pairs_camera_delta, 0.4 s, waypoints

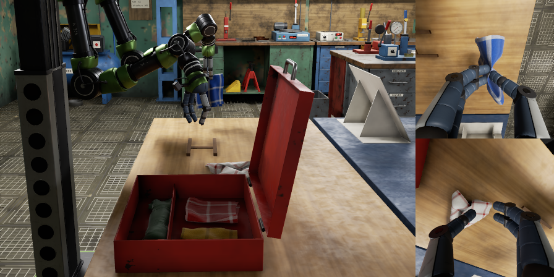R -35 -64 1583, 1 96 26, -64 -20 74, 30, tips 0 -24 145, 12 23 147, -12 23 146. L 4 -274 2162, 1 96 26, 11 -26 96, 0, tips 0 16 144, 12 0 144, -12 1 145. Base. Camera 545, 0 -96 -27

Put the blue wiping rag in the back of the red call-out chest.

R: position x=+0 y=+1 z=-2 rotation rx=+0.2 ry=+0.0 rz=+0.0 grip=+1 thumb thumb_x=+0 thumb_y=-1 thumb_z=+0 index index_x=+0 index_y=+0 index_z=+0 middle middle_x=+0 middle_y=+1 middle_z=+0 | L: position x=+0 y=+0 z=-2 rotation rx=+0.2 ry=+0.0 rz=+0.0 thumb thumb_x=+0 thumb_y=-12 thumb_z=-5 index index_x=+0 index_y=+7 index_z=-3 middle middle_x=+0 middle_y=+10 middle_z=-5 | base forward=-1 left=-42 turn_left=+0.0
